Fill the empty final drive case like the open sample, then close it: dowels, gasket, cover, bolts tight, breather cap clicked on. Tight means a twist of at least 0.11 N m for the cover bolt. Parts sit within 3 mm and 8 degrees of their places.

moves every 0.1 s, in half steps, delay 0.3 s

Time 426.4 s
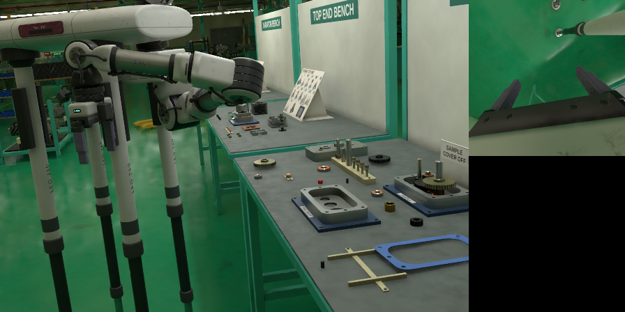C514 R414562526500600500525500597110e502526532

B478510500
B485507500
hold
hold
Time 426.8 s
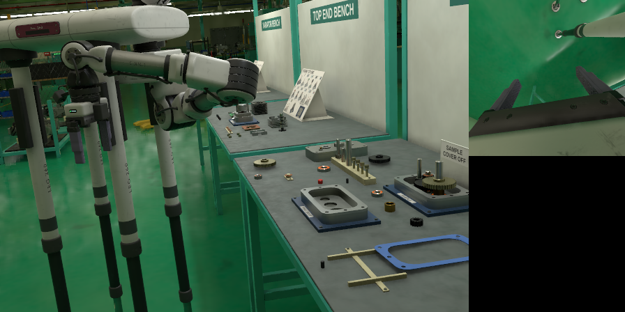C514 R408562531500600500525500597110e496526536

hold
hold
hold
hold
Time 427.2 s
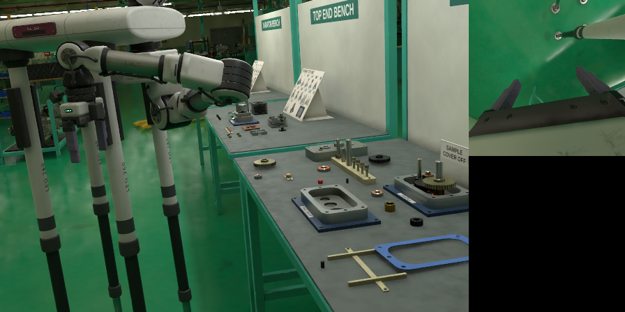C514 R408562531500600500525500597110e495526537

hold
B505498500
B515495500
B523493500
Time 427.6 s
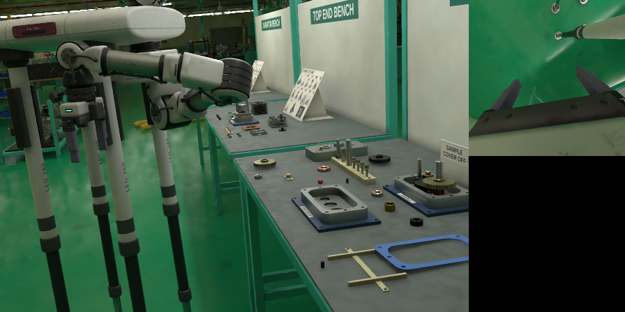C514 R408562531500600500525500597110e495526537

B520494500
hold
hold
hold
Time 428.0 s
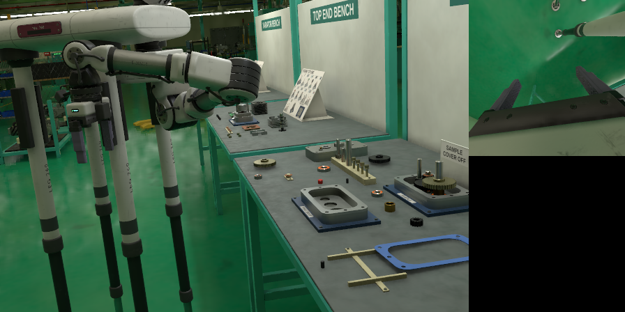C514 R414562527500600500525500597110e500526534

hold
hold
hold
hold
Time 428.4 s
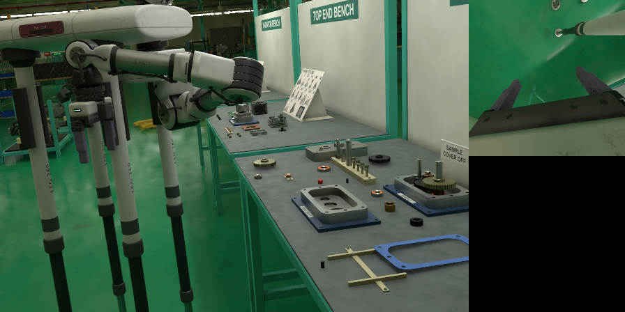C514 R414562527500600500525500597110e502526532

hold
hold
B505496500
B514490500
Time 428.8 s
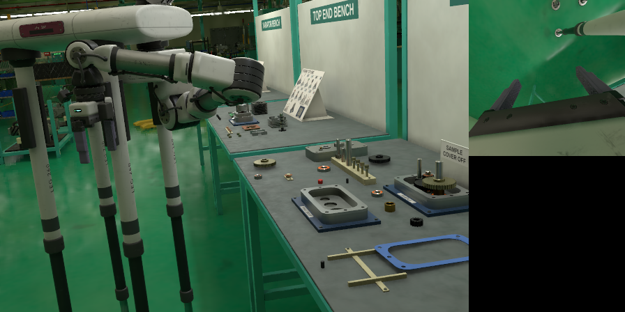C514 R414562527500600500525500597110e502526533

B521486500
B519488500
hold
hold
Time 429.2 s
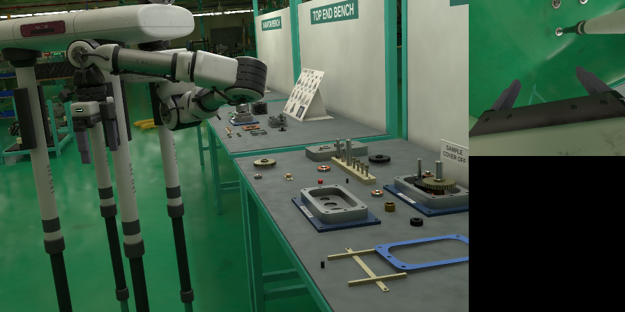C514 R417562524501600500525500597110e504526530

hold
hold
hold
hold
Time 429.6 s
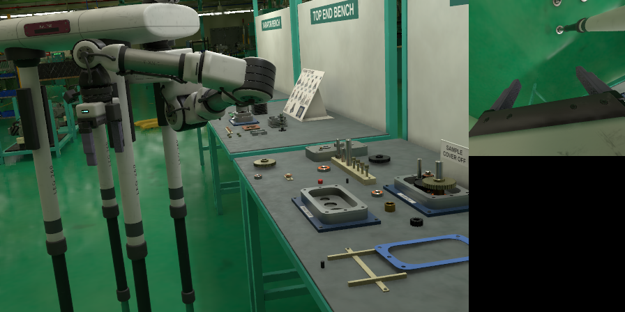C514 R420562521500600500525500597110e507526526

hold
hold
hold
B495503500
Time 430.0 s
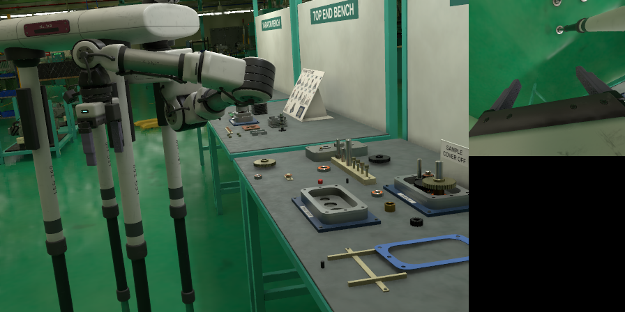C514 R420562521500600500525500597110e507526526

B485508500
B478511500
B480510500
hold
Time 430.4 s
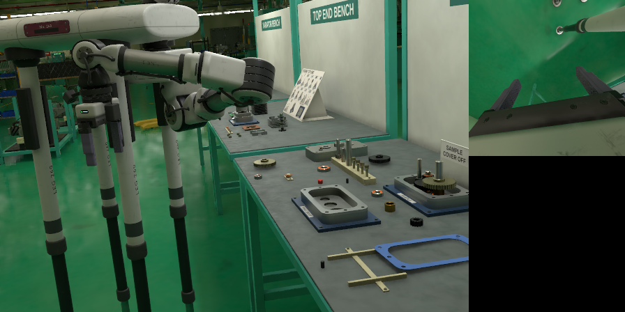C514 R419562522500600500525500597110e505526528

hold
hold
hold
hold
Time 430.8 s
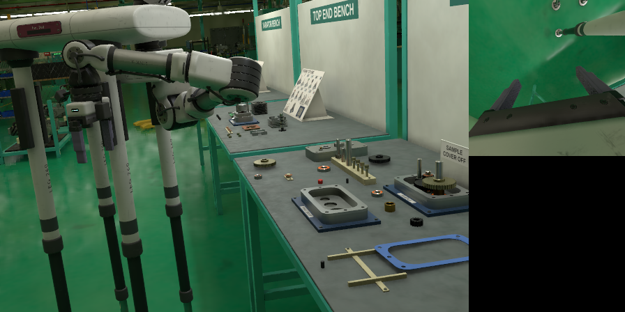C514 R414562527500600500525500597110e501526532

hold
hold
B502499500
B510495500
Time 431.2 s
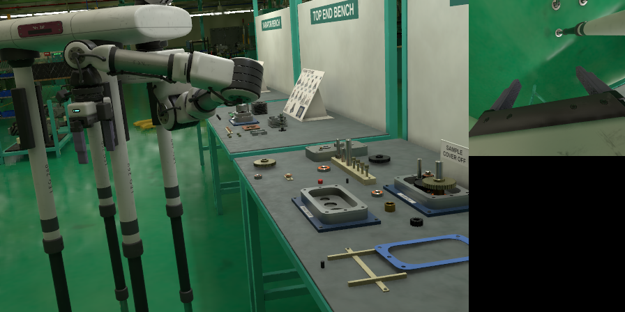C514 R414562526500600500525500597110e501526532

B520491500
B524489500
B517492500
hold
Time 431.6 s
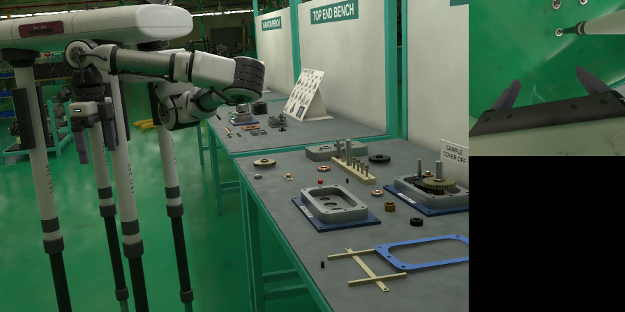C514 R416562525501600500525500597110e502526531

hold
hold
hold
hold
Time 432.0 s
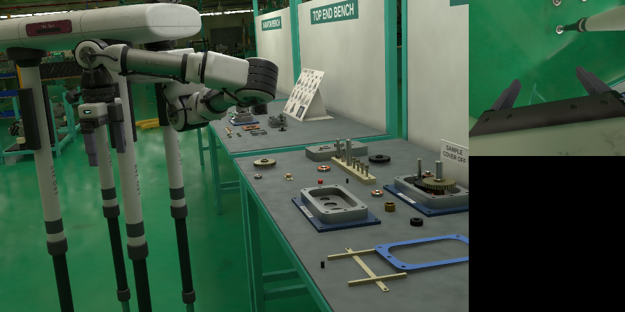C514 R421562520500600500525500597110e508526526

hold
hold
B496502500
B486505500
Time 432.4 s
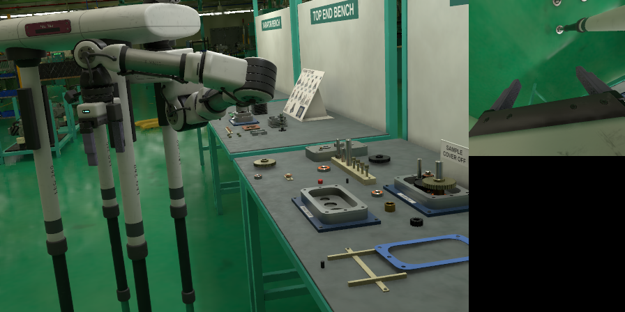C514 R421562520500600500525500597110e508526526

B477508500
B477508500
hold
hold
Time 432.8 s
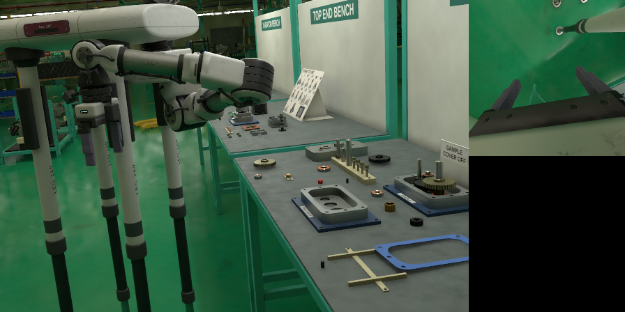C514 R418562522500600500525500597110e506526527

hold
hold
hold
hold
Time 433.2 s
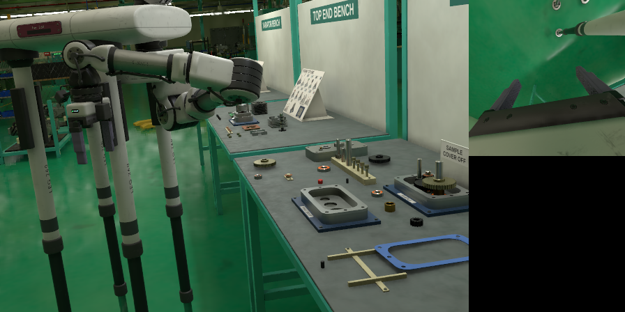C514 R414562525500600500525500597110e501526531

hold
hold
hold
B499503500
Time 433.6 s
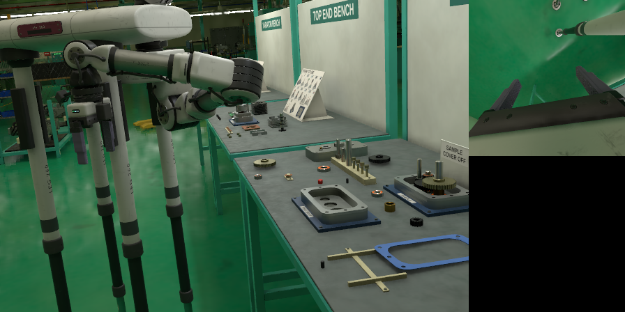C514 R414562525500600500525500597110e501526531

B497510500
B494517500
B493519500
B495515500
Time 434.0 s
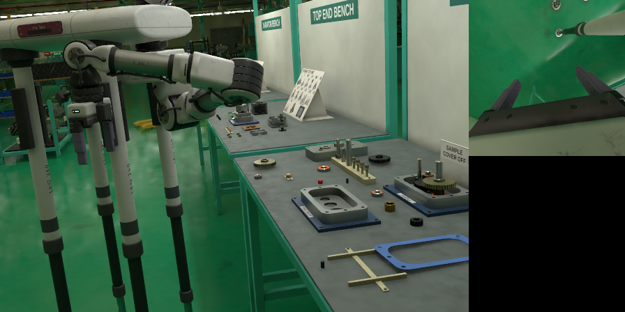C514 R414562526500600500525500597110e501526531

hold
hold
hold
hold
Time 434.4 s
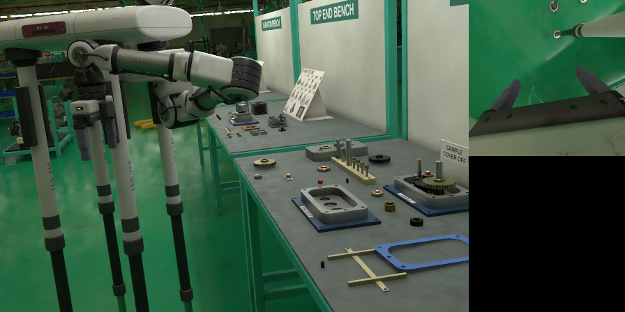C514 R413562534500600500525500597110e501526539

hold
hold
hold
B502499500
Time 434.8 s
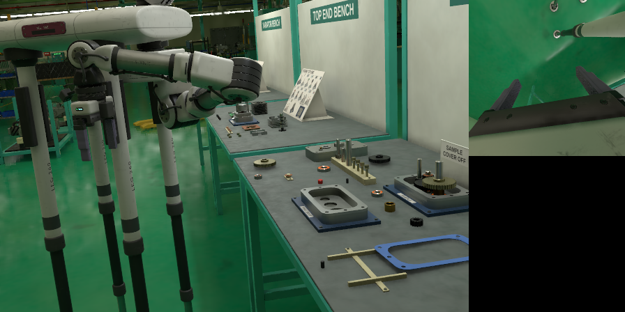C514 R413562533500600500525500597110e501526539

B510494500
B518488500
B520486500
B513491500
hold
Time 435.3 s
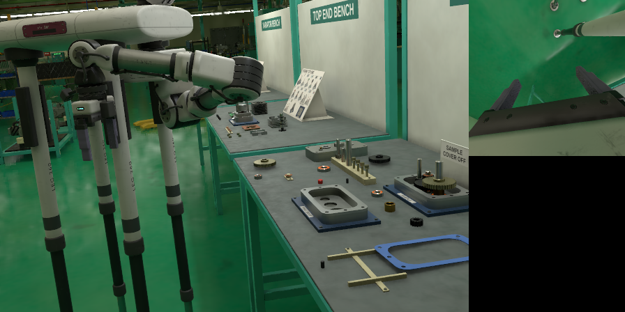C514 R415562531501600500525500597110e502526537

hold
hold
hold
hold
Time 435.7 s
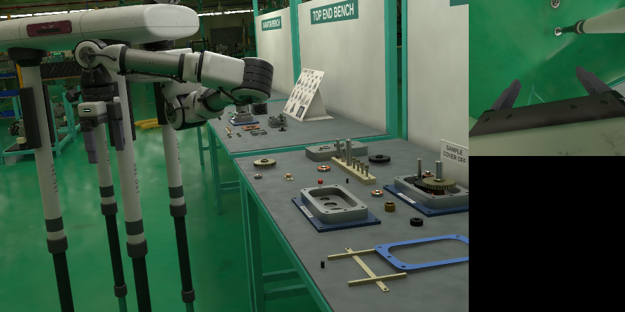C514 R419562527500600500525500597110e506526532

hold
hold
hold
B498501500
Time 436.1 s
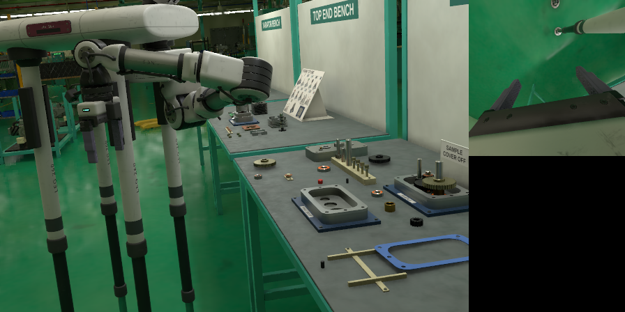C514 R419562527500600500525500597110e506526532

B489505500
B479510500
B476512500
B483508500
hold
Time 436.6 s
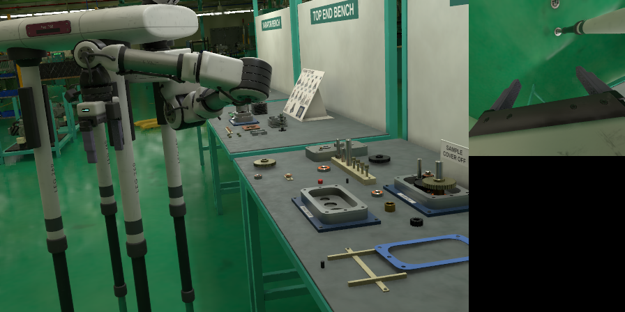C514 R417562528500600500525500597110e503526535

hold
hold
hold
hold
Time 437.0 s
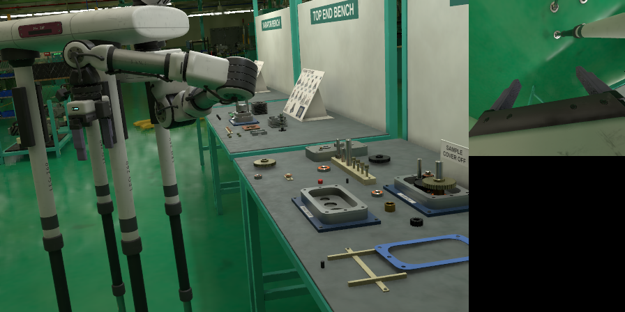C514 R411562534500600500525500597110e498526539

hold
hold
hold
B501499500
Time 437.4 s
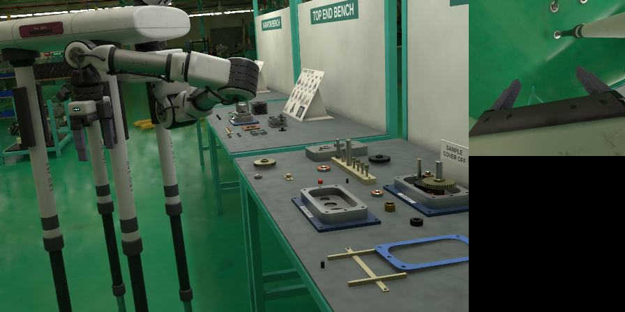C514 R412562533500600500525500597110e499526538

B509496500
B519493500
B524491500
B518493500
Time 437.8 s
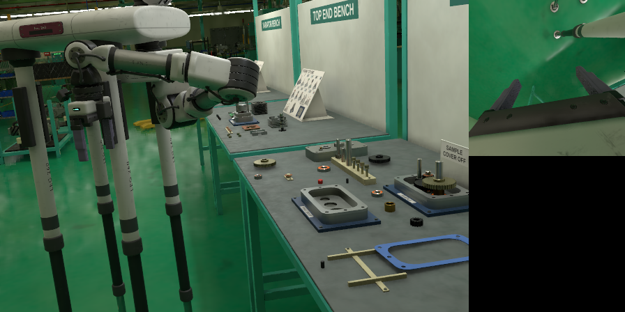C514 R412562532501600500525500597110e500526537

hold
hold
hold
hold
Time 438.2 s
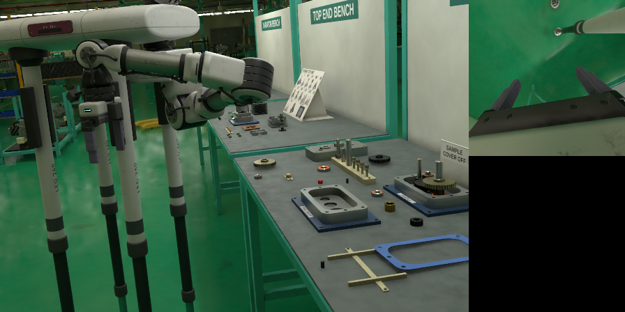C514 R420562527500600500525500597110e507526533

hold
hold
hold
B496502500
